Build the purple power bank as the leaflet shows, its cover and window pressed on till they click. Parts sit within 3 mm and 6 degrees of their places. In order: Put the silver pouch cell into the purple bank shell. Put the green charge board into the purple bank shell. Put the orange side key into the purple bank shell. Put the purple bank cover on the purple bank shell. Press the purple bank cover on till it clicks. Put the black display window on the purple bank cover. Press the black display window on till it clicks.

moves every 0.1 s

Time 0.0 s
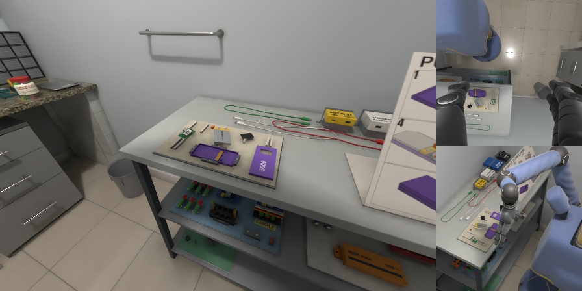C536 R419469309499600500407499538152t500408677i515590678m485590678e525426253 E523536

R500499499
E490498
E464493
E430485
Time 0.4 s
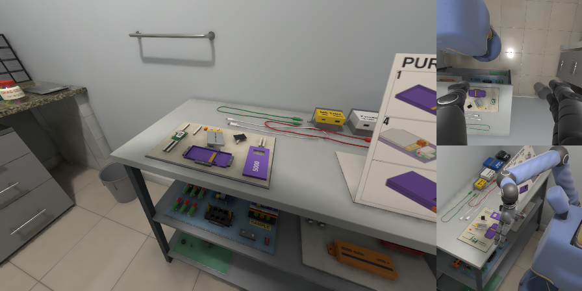C535 R413469302499600500405499531152t500408677i515590678m485590678e523426255 E518535

E401479
E387476
E393478
E419483
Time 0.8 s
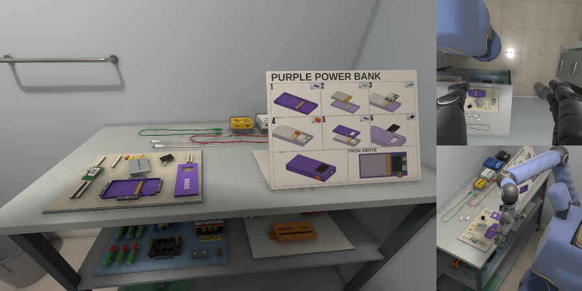C529 R390471256499600500401499486152t500408677i515590678m485590678e510428261 E492529

hold
hold
hold
hold
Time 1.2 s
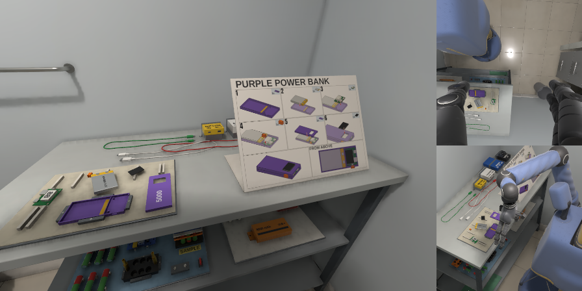C528 R388472243499600500403499475152t500408677i515590678m485590678e506429262 E486528

hold
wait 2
B499503500
B497513500
B493527500
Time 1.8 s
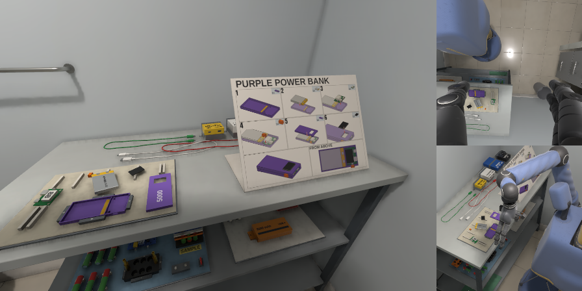C528 R388472243499600500403499475152t500408677i515590678m485590678e505429261 E486528

B490541500
B488551500
R498500498 B486556500
B486555501
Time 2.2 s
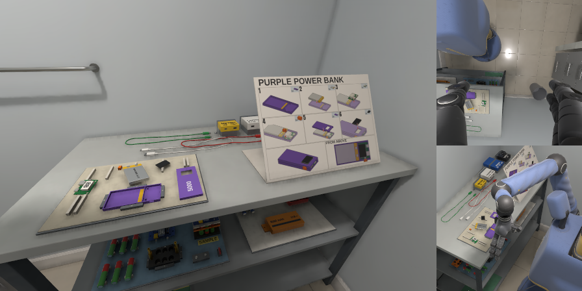C528 R388472243499600500403499475152t500408677i515590678m485590678e506429261 E486528

B487550501
B490540500
B493527500
B497513500
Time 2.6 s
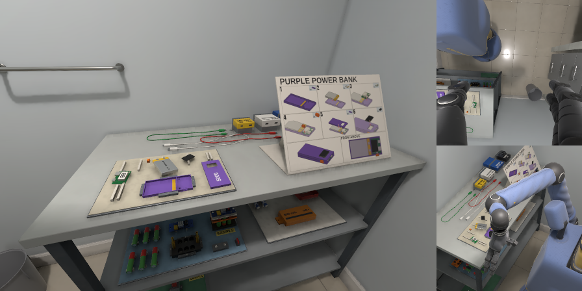C528 R388472243500600500403500475152t500408677i515590678m485590678e506429262 E486528

hold
hold
hold
hold
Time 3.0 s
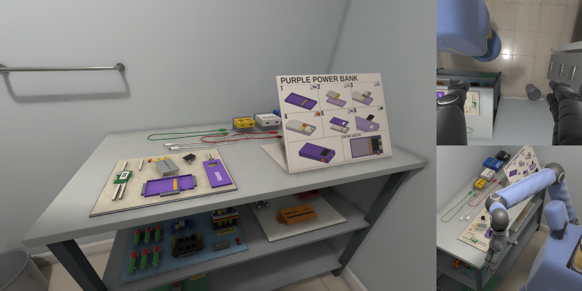C528 R388472243499600500403499475152t500408677i515590678m485590678e506429262 E486528

hold
hold
hold
hold
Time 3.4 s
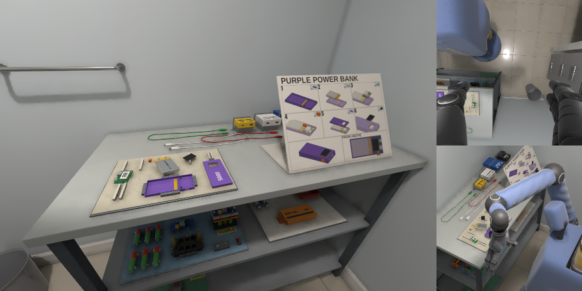C528 R388472243499600500403499475152t500408677i515590678m485590678e506429262 E486528

hold
hold
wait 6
R501500500499502500500t500508500i500492500m500492500
R501502502498504500500t500512500i500488500m500488500
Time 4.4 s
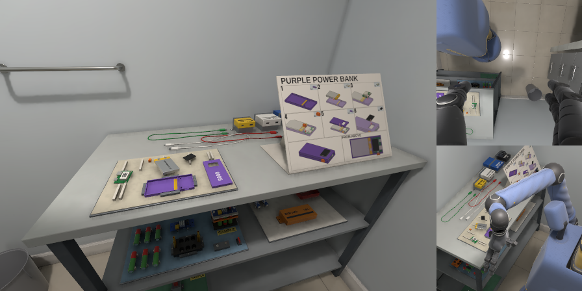C528 R388472243499600499403499477149t500413677i515585679m485585679e506429262 E486528

R502504506497508500500t500511500i500489500m500489500
R503505510496512499500t500509499i500490499m500490499
R504507515494516499500t500506499i500489499m500489499
R504510519493520499500t500506500i500489500m500489500
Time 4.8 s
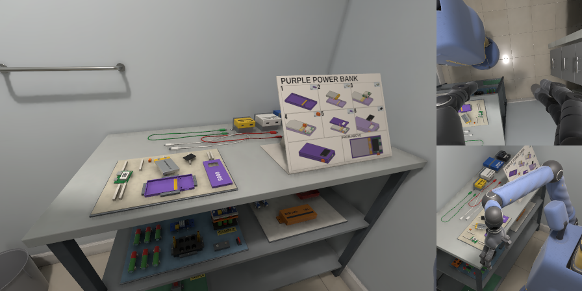C528 R389475249500600491400499497122t500425676i515570678m485570678e509428266 E486528

R504512521493522499500t500506500i500488500m500488500
R504512522493522500500t500507500i500488500m500488500
R503513524493522500500t500508500i500488500m500488500
R504512526494522499500t500509500i500488500m500488500
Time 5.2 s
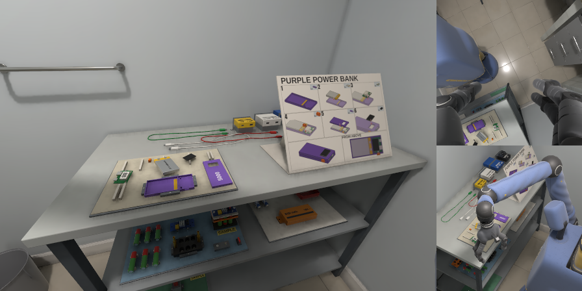C528 R390481259497598481404502529099t500434677i515555678m485555678e515427272 E486528

R504514528494522499500t500509500i500488498m500488498
R504515530494522500500t500509500i500488492m500488492
R505516531495521500500t500509500i500488487m500488487
R506516532496521499500t500510500i500495493m500495493
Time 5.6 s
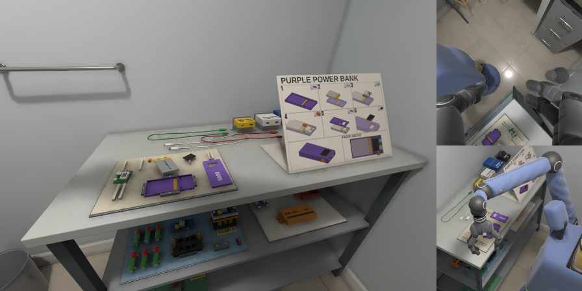C528 R392488272491596474418508557071t500445677i515539668m485539668e522426277 E486528

R506516533496522499500t500510497i500496493m500496493
R507517534496522499500t500512490i500497494m500497494
R510518536497522499500t500512485
R511520537497522499500t500511492i500498499m500498499
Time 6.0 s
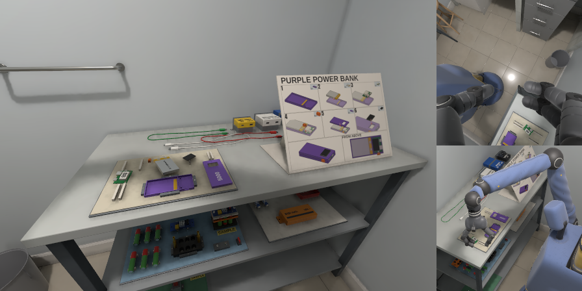C528 R394495285485595472438513577053t500460667i515535662m485535662e528425280 E486528

R513520537497521498500t500513499i500491497m500491497e517498506
R514521538498521498500t500498502i500500499m500500499e520500512
R516522538499522498500t500497495e524501516
R519523538499522498500i500505501m500505501e526502520
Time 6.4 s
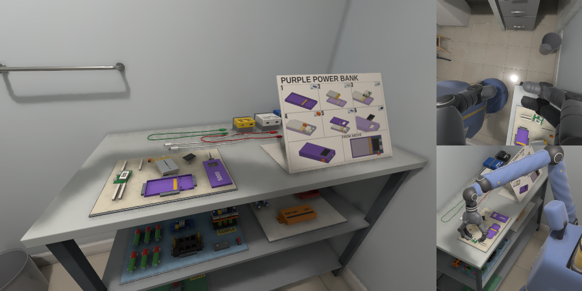C528 R400504302479594473466519592046t500465664i515533660m485533660e537425285 E486528

R522523538499521497500e525503521
R523525538500521496500e524505523
R525526538501522496500e524507525
R528527537501522496500e525509528
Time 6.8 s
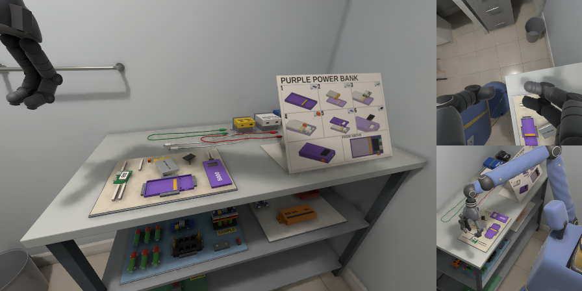C528 R411517321475594479502522597049t500463660i515535661m485535661e548428297 E486528

R531529536501521495500e525513533
R534531535501521495500e523514532
R536533534501522494500e522512525
R539535532502522494500e521512522
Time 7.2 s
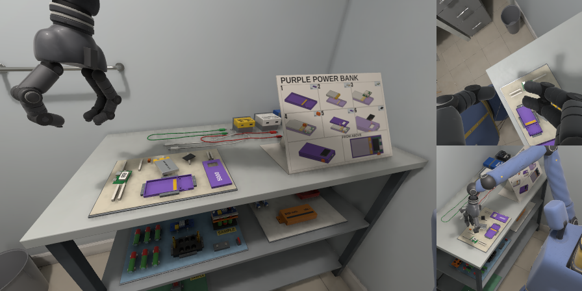C528 R424529335475596485530522593049t500463660i515535661m485535661e559434310 E486528

R541537530502522493500e521513521
R544540529502522493500e521515524
R546542526502521492500e519513519
R546543523502520492500e516511515
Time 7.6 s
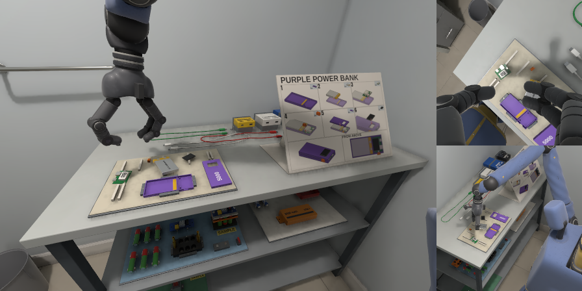C528 R446549350482598494563516576049t500463660i515535661m485535661e569440320 E486528

R540539518502518493500e515516521
R532533513502514494500e513515521
R523523509502510496500
R513513504502506497500
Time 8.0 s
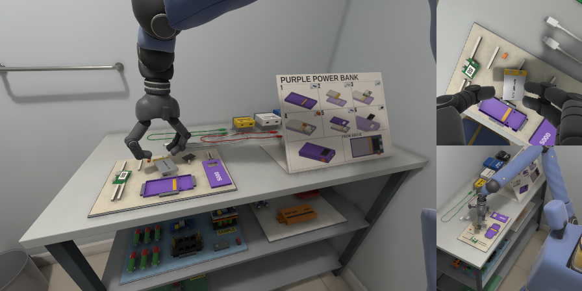C528 R458562356487599499577511563049t500463660i515535661m485535661e575446327 E486528

R506505500
R501501499
hold
hold
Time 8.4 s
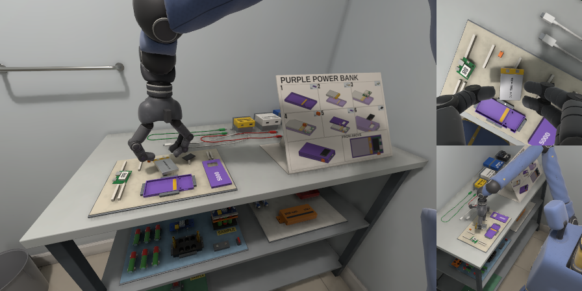C528 R460563356488599500578509562049t500463660i515535661m485535661e575446327 E486528

hold
hold
R499498498
R498498498
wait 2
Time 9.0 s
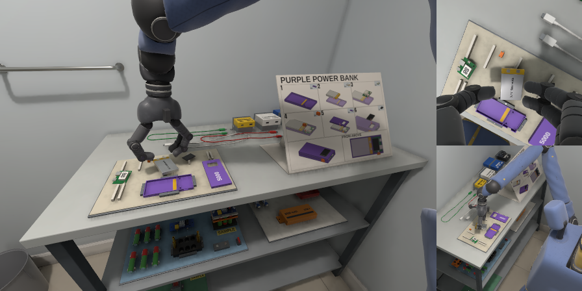C528 R459563356488599500578509562049t500463660i515535661m485535661e575445327 E486528

hold
R501505499
R502510500500501501500
R502513501
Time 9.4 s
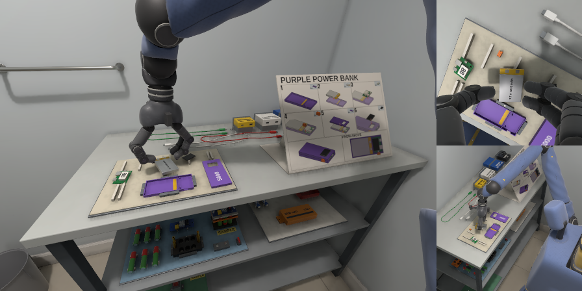C528 R460565356488599500578510562049t500463660i515535661m485535661e576447329 E486528

R502513501500500501500
R500510499500500501500
R499507499
R498504498
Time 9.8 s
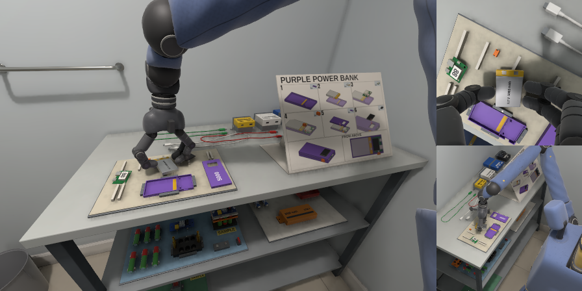C528 R460570357486599500578511561049t500463660i515535661m485535661e576449332 E486528

R498503499
R499501499
hold
hold
R499499499
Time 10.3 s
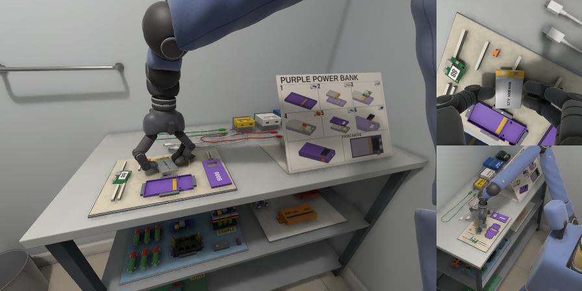C528 R460571357486599500578511561049t500463660i515535661m485535661e576449332 E486528

Rt500504499i500496499m500496499
Rt500505499i500495499m500495499
hold
Ri500499500m500498500
Rt500504499i500498499m500498499
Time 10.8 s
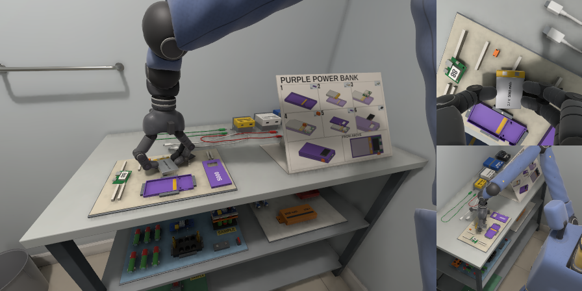C528 R460571357486599500578511561043t500467659i515533661m485532661e576449332 E486528

Rt500505498i500496498m500497498
Rt500507498i500495498m500495498
hold
hold
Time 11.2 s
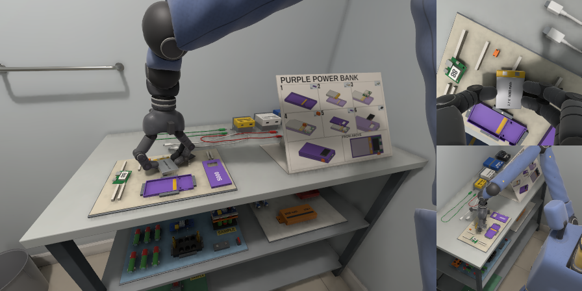C528 R460571357486599500578511561043t500467659i515533660m485533660e576449332 E486528

R499497499
R499495499
R499491498
R500488497
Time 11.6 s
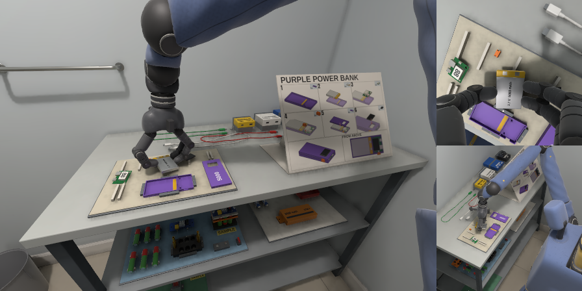C528 R460569356486599500578511561043t500467659i515533660m485533660e576449332 E486528

R501486493500505499500
R501486489500513499500e501493490
R500489485501524498500
R500492483501533496500
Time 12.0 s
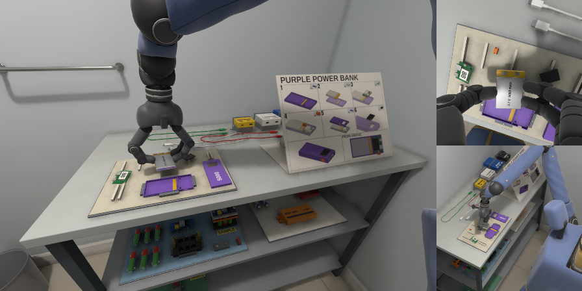C528 R460564352489599503591509540043t500467659i515533660m485533660e577446328 E486528

R501495482500538496500
R501497482499540496500e488497499
R502499482498541496500e487498500
R501499482498541496500e488500502
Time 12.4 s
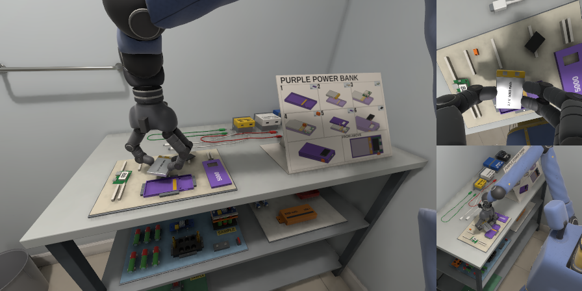C528 R462563345497600505598504482043t500467659i515533660m485533660e572444327 E486528

R501500482498541497500e490503506
R501501483497541497500e493505509
R501503484497541498500e496509513
R501506485496541498500e499512516
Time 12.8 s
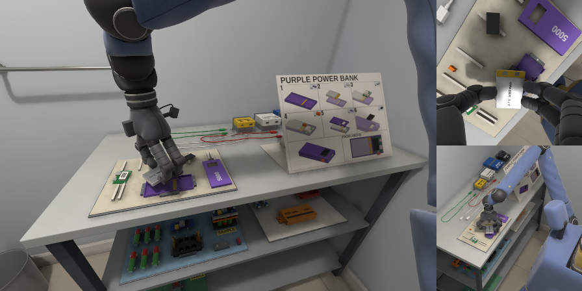C528 R462565338502600501570499429043t500467659i515533660m485533660e569446330 E486528

R501508489496539499500e502515519
R500509493497537499500e504517521
R500507497498528500500e505515517
R500505498498518500500e504510512
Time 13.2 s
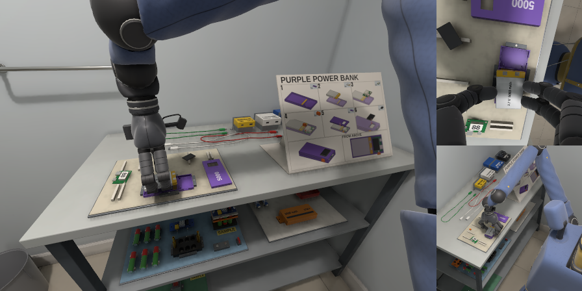C528 R463568335502600495530495405043t500467659i515533660m485533660e570452337 E486528

R499502498499508500500
R499500499
R499499499500500500500
hold
hold
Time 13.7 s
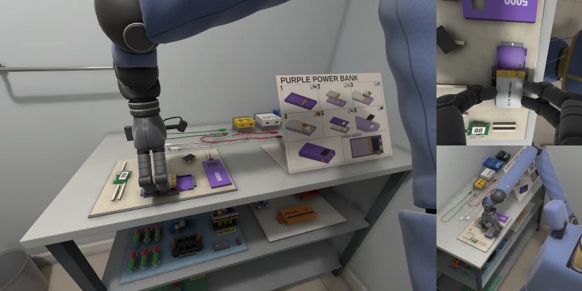C528 R463569335502600494525494403043t500467659i515533660m485533660e570453338 E486528

R500501499501500501500
R500503498501501502500
R500505498501501502500
R499504499
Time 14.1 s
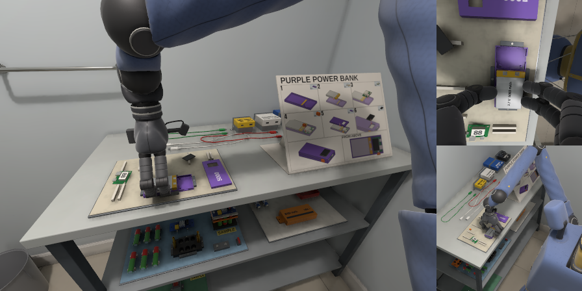C528 R463571335499600495524496403043t500467659i515533660m485533660e571455339 E486528

R499503499
R499503499
R499504499
R499505499
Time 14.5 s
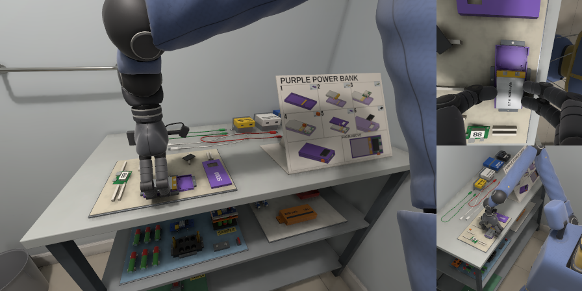C528 R463572335499600496524496403043t500467659i515533660m485533660e571455340 E486528

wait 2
R500501499
R500500499t500505498i500496499m500496499
R500499498t500502500i500498500m500498500
Rt500499500i500501500m500501500
Rt500498500i500502500m500502500
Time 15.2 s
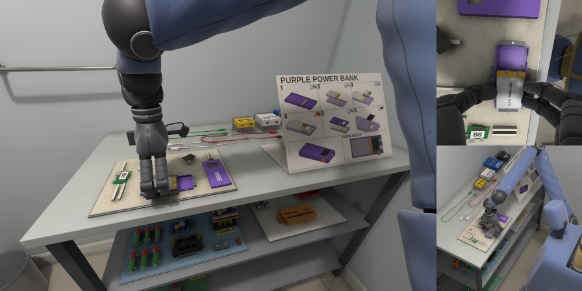C528 R463572335499600496524496403043t500467659i515533661m485533661e571455340 E486528

hold
Ri500501500m500501500
hold
Ri500499500
Rt500499500
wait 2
R499496499
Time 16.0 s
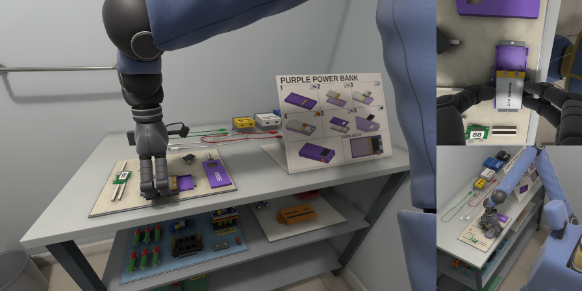C528 R463572335499600495525496403047t500466658i515534661m485535661e571455340 E486528

R499492500
R496486500m500499500
R492481501500499500500t500502500i500497499m500496499e496491490
R484482504501494499500t500503500i500496499m500495499e485489489
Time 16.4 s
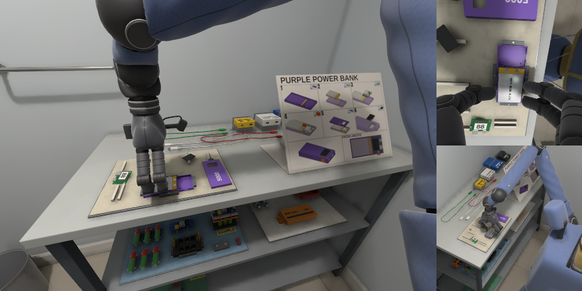C528 R462568335499600495525496403046t500465658i515534661m485534661e571453338 E486528

R476486507501488498500t500505501i500495500m500495500e473490490
R471493508501477497500t500506500i500495500m500495500e462489489
R469497509502467497500t500501500i500499500m500499500e456486484
R470499508503462497500t500501499i500499499m500499499e455484480
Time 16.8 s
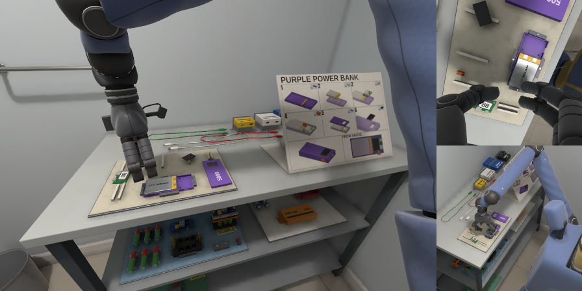C528 R450563339504600497554496416035t500471659i515528660m485528660e556447332 E486528

R470499508503460497500t500501500i500498500m500498500e457485477
R470499508504459498500t500500499i500499500m500499500e461487476
R471500508504459498500t500502499i500497499m500497499e465490477
R474502507504460499500t500501500i500499500m500499500e473491480
